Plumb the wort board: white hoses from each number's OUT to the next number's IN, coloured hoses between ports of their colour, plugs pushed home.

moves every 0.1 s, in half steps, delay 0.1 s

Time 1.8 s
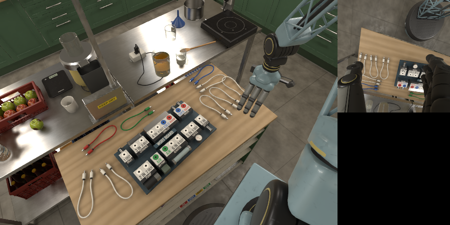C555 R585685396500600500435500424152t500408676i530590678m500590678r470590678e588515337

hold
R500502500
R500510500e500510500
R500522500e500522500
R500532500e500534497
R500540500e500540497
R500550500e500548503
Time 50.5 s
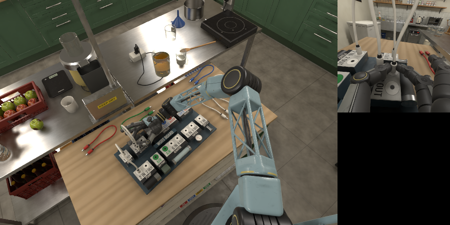C555 R437754377428525435432497573008t500484674i530595676m500515677r470595676e558653386

R497496497
hold
hold
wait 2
R497500497t500520491m500468483
R498500499t500505498m500492497
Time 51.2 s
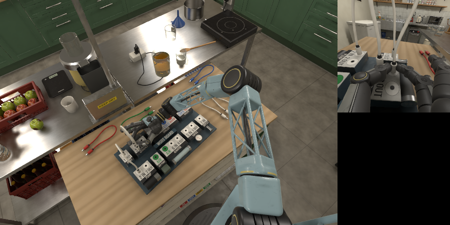C555 R437754377429525435432497573008t500483674i530595676m500515677r470595676e558652386

R500500500t500499500m500500501
R505496504m500501500
R517488517t500499500
R529480527501502498500m500500499
R529480522505510497500t500496500i500505497m500504500r500505497
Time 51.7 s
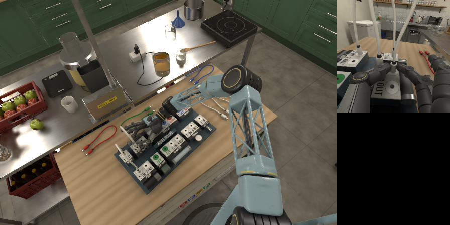C555 R439752379428525435432497573011t500482675i530595676m500516678r470595676e560650386

R520482501511518493500t500491500i500516491m500509500r500516491
R522478471514528496500t500491501i500520488r500520488
R528468451514536499500i500518489m500506500r500519488e611442470
R533468445514538502500i500512492r500512491e619464467
R526474451512536502500i500509493r500509493
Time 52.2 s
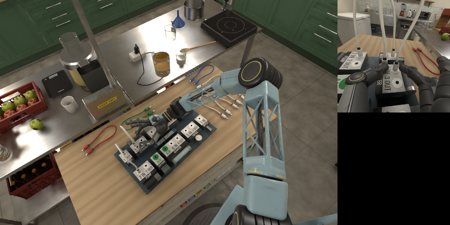C555 R445747377419532452447492584027t500474675i530613666m500524678r470614665e575640382

R511486465509528502500i500508494m500501500r500507495
R497496479506518500500r500504497
R492502491503508500500r500502498
R493502496r500501499
hold
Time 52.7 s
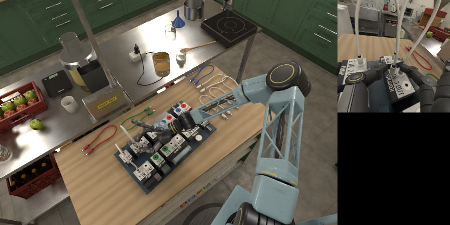C555 R447744369411535472466485593030t500472676i530625657m500526678r470623658e595643376

hold
hold
R494502500496500505500t500503500m500497500
R493502502491500508500t500504500m500496500
R492504501487498510500t500504500
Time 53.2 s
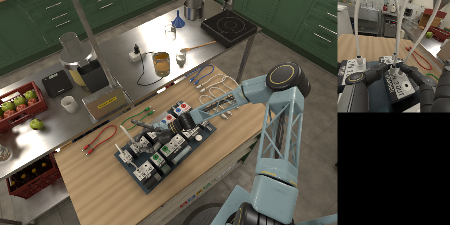C555 R446744370410533472466486593028t500473676i530624657m500525678r470625657e595646377

R490504499488498511500t500504500m500496500
R484504497491498508500t500504500m500496500
R483504496495500506500t500504500m500496500
Rt500504500m500496500
Rt500504500m500496500
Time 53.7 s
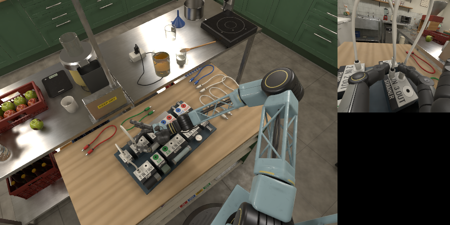C555 R443745369408524468466491594017t500479675i530624657m500519678r470625657e594653378

Rt500504500m500496500
Rt500504500m500496500
R498500499t500504500m500496500
Rt500504500m500496500
Rt500499500m500496500
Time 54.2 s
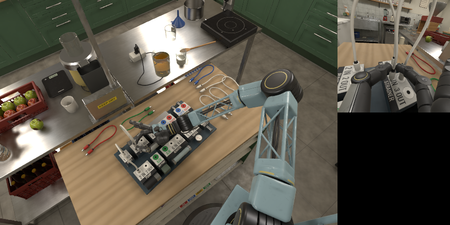C555 R443745369408524469466491594007t500484676i530624657m500514678r470625657e594653378

R501498498m500495500
R505492494m500494500
R512486486498500499500m500494500
R525486467m500494499
R540488450498498499500m500493499
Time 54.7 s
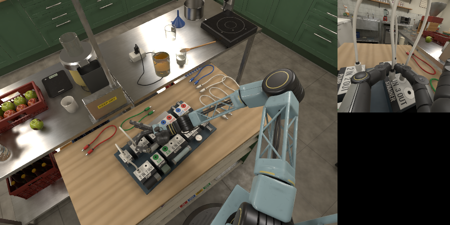C555 R444743368408524469466492594006t500481676i530624657m500510679r470625657e595651378

R554492436497498497500t500506498m500490496r500499501
R555492431495500496500t500516494i500496503m500476488r500493506
R534492435494500495500t500519492i500492507m500473485
R511494447495500493500t500519492i500492507m500472484r500493506
R494502461497498495500t500522490i500492506m500468481r500492506
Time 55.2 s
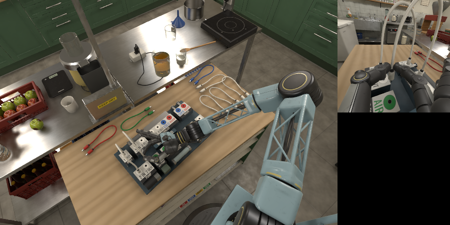C555 R455741352409526468466495594004t500481676i530621660m500508679r470620661e608649372

R489508473t500525488i500492506m500463477r500492506e489506507
R492506485498500499500t500527487i500492505m500461475r500492506
Rt500528487i500492505m500460474r500492505
Rt500528486i500492505m500459473r500492505
Rt500529486i500492505m500459472r500493504
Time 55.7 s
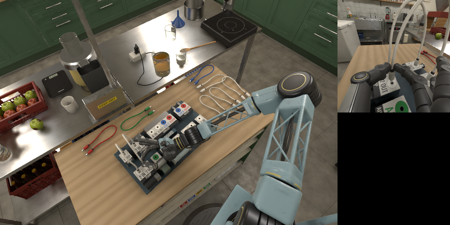C555 R453742346409528468466498594003t500482676i530607670m500508679r470608670e607650372

R500502500t500529485i500493504m500457471r500493504
R499506502t500530484i500496502m500457470r500494503
R497512503i500498501m500456469r500495502
R497514503t500531484i500498501m500455469r500496502
R497512500i500498501m500455468r500496502
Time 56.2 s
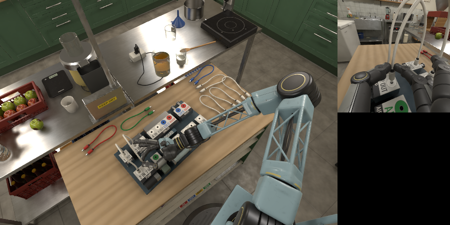C555 R453743347410528468466498594003t500482676i530600674m500508679r470599674e606651373

R500510500500500503500t500532483m500454467r500496502
R504510501502500504500m500453466r500497501
R507508504502500507500t500533482i500499500m500452465
R509508505502500510500
R506514505501500508500i500498500
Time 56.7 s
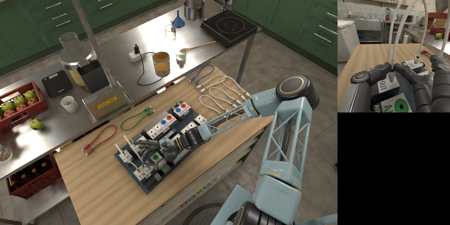C555 R454746347409524468466496594003t500482676i530598675m500508679r470594677e608657372

R503520503500500506500i500497501
R502526501
R500530500
R500534503
R499536504
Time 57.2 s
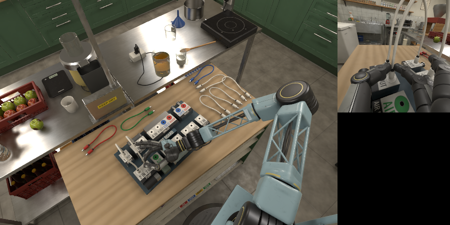C555 R454749347408520467466495594003t500482676i530595676m500508679r470594676e609662372

R500530503
R500528503t500533482
R500518503
R500508503
R500498503
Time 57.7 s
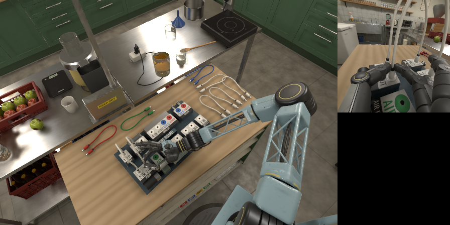C555 R454750347408520467466495594003t500482676i530595676m500509679r470594676e609663372

R502492501
R502492501
hold
hold
hold
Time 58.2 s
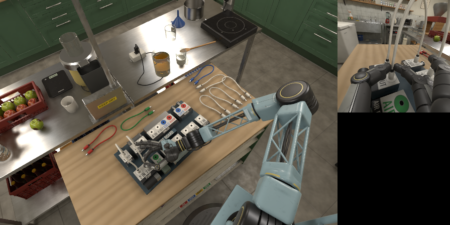C555 R454749347408521468466495594003t500482676i530595676m500508679r470594676e609662372

R500500500t500530484i500503499m500456469r500503499
R502502501t500518492i500514493m500476485r500515492
Rt500502499i500521487m500501497r500521488
R506500502t500496500i500524484m500511499
R513498506i500516489m500512499r500516489
R525494511t500495500i500510492m500511500r500512490
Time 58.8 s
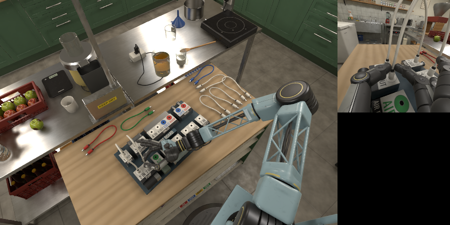C555 R455749348408521468466495594009t500481676i530617663m500513677r470614666e610661371

R541492513t500498500i500505496m500504501
R551490520
R551486530501498496500i500504496r500505496
R538484542503498490500i500502498m500499500r500505496
R516482565508496475500e462392505
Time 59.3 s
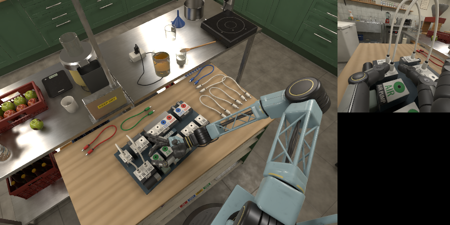C555 R466746353408523468466495594019t500478676i530623658m500520678r470621661e613648368

R499478588511496465500i500503497r500503497e438376508
R485478605516494456500e407364511
R476482610519492453500e383368512
R470488611520490451500e367380509
R467492608523492451500e358396504
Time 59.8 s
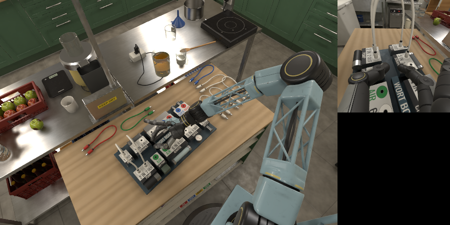C555 R465742375421551468460496592019t500478676i530622659m500520678r470624657e597622370

R466494609523494451500e355412498
R463494610523498451500e353428494
R461498611524500450500e356448494
R461500611526502451500e362466494
R463500613526504451500e365486496
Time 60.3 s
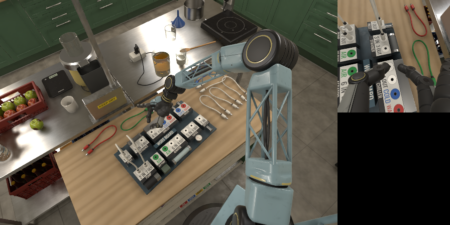C555 R457741406454586478455499589019t500478676i530622659m500520678r470625657e555602371

R460500616525502448500e368512502
R458500616527500447500e370538509
R457504607526492451500e367546503
R460508592525484458500e366548498
R467516564520478467500e390544494
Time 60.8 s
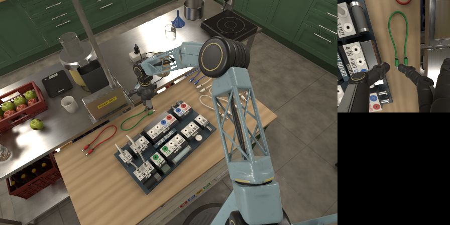C555 R448741435494600496453500588019t500478676i530622659m500520678r470625657e523611372

R475526539514478478500
R490538518507486488500
R498542506
R501530498
R501512498
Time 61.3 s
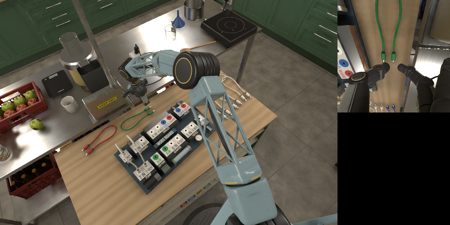C555 R444747442507600504443501582019t500478676i530622659m500520678r470625657e513618373

hold
hold
Ri500499500r500494505
Ri500491507r500482513
Ri500488509r500482513
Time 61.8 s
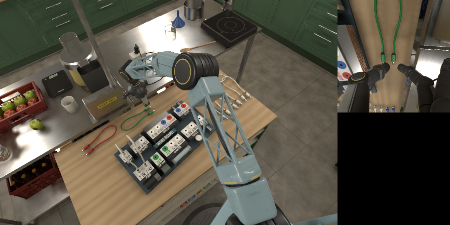C555 R444749442507600504443501582019t500478676i530622660m500520678r470624657e513619373

Ri500492506r500482512
Ri500481511r500481510
Ri500481510r500480510
Ri500480510r500480509
Ri500480508r500479507
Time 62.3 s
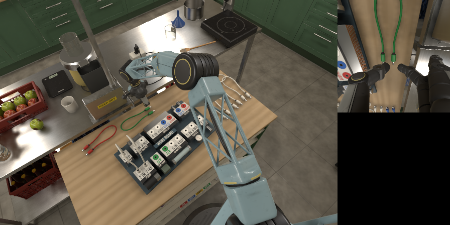C555 R444749442507600504443501582019t500478676i530594679m500520678r470595676e513619373

Ri500482506r500479506
Ri500485504r500479505
Ri500489503r500479504
Ri500490502r500479502
R500502500i500491501r500479501
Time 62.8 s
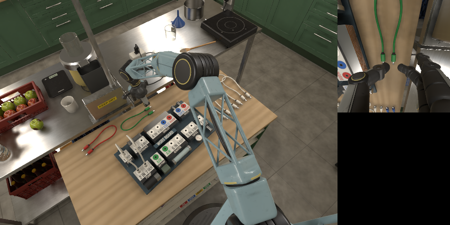C555 R444749442507600504443501582019t500478676i530567688m500520678r470562686e513619373

R500514500i500495501r500479500
R502526501i500495500r500479499
R502534501502500501500i500494500r500484498
R502534501i500495500r500489498
R503530500i500494500r500492497
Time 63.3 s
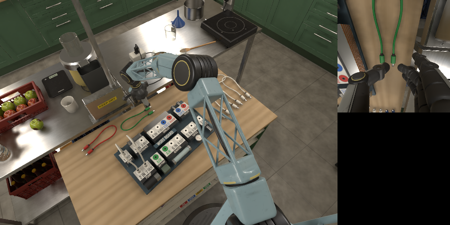C555 R444754443507600505443500582019t500478676i530555689m500520678r470532685e512622374

R500526500i500493500r500493497
R500516500r500494497
Ri500494499r500494497
Ri500495499r500494497
Ri500495499r500495497
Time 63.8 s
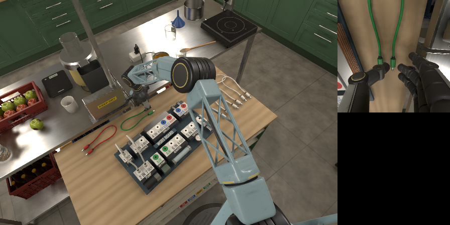C555 R444758443507600505443500582019t500478676i530546689m500520678r470522681e511624374

Ri500508498
Ri500493499
Ri500492498
Ri500488499
Ri500491498
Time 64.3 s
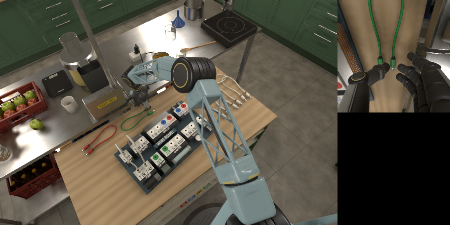C555 R444758443507600505443500582019t500478676i530539687m500520678r470518678e511624374

Ri500492498
Ri500494498
Ri500494497
Ri500494497
Ri500494497
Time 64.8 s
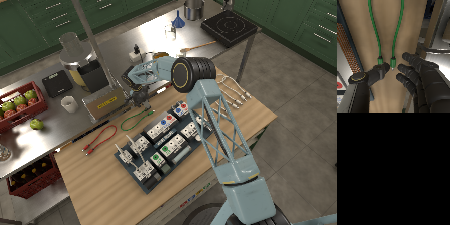C555 R444758443507600505443500582019t500478676i530528684m500520678r470518678e511624374

Ri500494497
Ri500494497
Ri500495497
R500498500
R500490500
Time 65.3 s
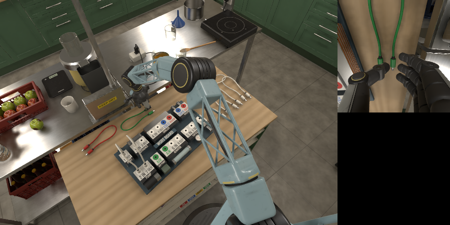C555 R444758443507600505443500582019t500478676i530520679m500520678r470518678e511624374

R501484498
R501494498
R500512500e503512505
R499514502500498497500
hold
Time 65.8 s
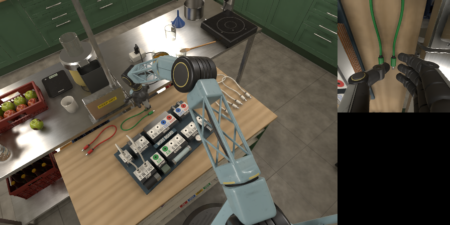C555 R444758443507600505443500582019t500478676i530519678m500520678r470518678e511625374

R500498500500500500500
hold
R502502501
R500504500499500502500
R501508498499500504500
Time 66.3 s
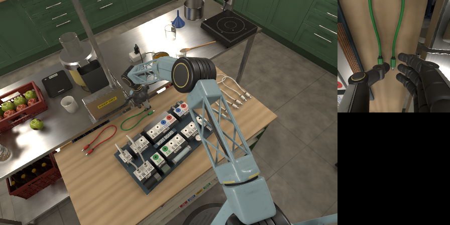C555 R444759443507600505442500582019t500478676i530519678m500520678r470518678e512625375

R502510501498500506500
R503510500496500505500
R500510500496500505500
R500510500496500505500
R502512501498500506500
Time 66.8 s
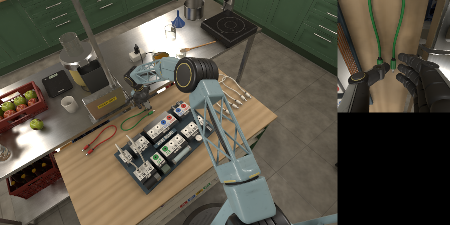C555 R444761443504600503442500582019t500478676i530519678m500520678r470518678e514627376

R502512501498500506500
R502510501
R500510500499500502500
R500510500499500502500
R500512500
